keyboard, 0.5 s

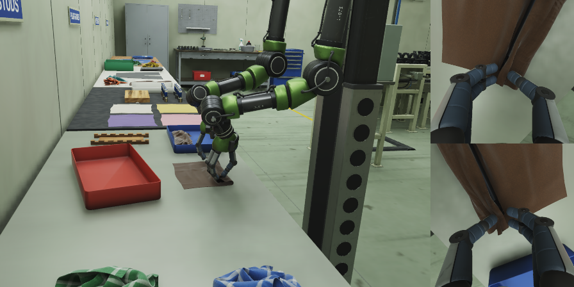R -9 462 1378, -9 99 -12, -99 -8 11, 17, tips 0 -17 145, 12 16 147, -12 17 147. L 32 462 1194, -13 99 7, 86 8 51, 17, tips 0 18 145, 12 -16 147, -12 -16 146. Base. Camera 1316, 1 29 96, 100 -4 0

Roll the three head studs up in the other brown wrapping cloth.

R> a9 r4 s2 i1 e2 j9 z34 thumb 0 -6 1 index 0 4 0 middle 0 3 0 L> a9 r4 s2 k5 q2 j7 z33 thumb 0 6 0 index 0 -6 0 middle 0 -5 0
